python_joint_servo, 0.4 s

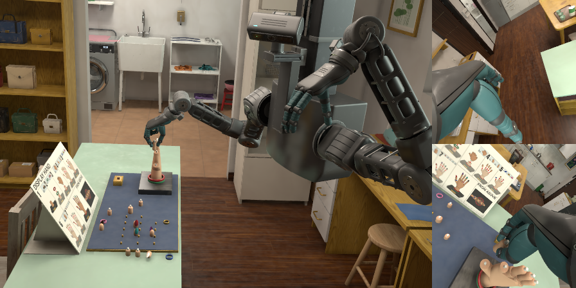R joints -32 38 52 127 44 -82 10, 338 -581 257, -2 -9 -100, 93 -37 2, 10, tips 15 34 124, 24 60 125, 6 58 125, -10 43 56. L joints 127 80 -63 110 100 -115 32, 338 408 672, 0 0 -100, -100 0 0, 96, tips 15 12 123, 21 -106 124, 4 -106 125, -13 -107 122. Torso joints 418. Base. Camera 980 1189 980, -44 -83 -35, -89 45 7
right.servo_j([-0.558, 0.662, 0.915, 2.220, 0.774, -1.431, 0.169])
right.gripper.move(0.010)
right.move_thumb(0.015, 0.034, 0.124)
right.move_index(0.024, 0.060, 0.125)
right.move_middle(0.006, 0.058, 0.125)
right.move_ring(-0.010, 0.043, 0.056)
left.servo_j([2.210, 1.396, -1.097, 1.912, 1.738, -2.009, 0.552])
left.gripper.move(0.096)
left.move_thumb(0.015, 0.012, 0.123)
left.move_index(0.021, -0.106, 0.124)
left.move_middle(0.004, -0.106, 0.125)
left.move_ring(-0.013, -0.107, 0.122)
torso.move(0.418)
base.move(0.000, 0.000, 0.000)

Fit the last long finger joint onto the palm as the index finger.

right.servo_j([-0.593, 0.614, 0.996, 2.130, 0.815, -1.373, 0.028])
right.gripper.move(0.000)
right.move_thumb(0.014, 0.038, 0.123)
right.move_index(0.024, 0.057, 0.124)
right.move_middle(0.006, 0.055, 0.124)
right.move_ring(-0.010, 0.043, 0.058)
